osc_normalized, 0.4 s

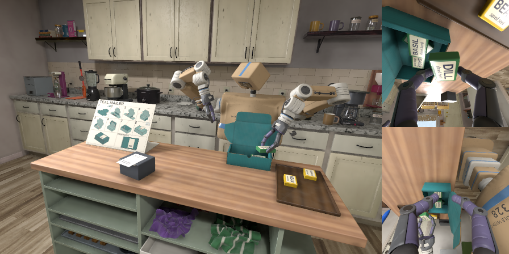R 334 -196 206, 0 34 -94, -100 0 0, 25, tips 0 -21 146, 0 21 146. L 444 95 119, 19 -43 -89, 92 39 1, 43, tips 0 30 146, 0 -30 146. Base. Camera 1430 27 468, -92 -29 -27, -31 95 3

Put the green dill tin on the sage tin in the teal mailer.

[0.001, -0.002, -0.001, 0.000, 0.000, 0.000, 0.59, 0.000, 0.000, 0.000, 0.000, 0.000, 0.000, -0.293, -0.503, -0.061, 0.002, 0.000, -0.413, 0.55, 0.000, 0.000, 0.000, 0.000, 0.000, 0.000, 0.000, 0.000, 0.000]
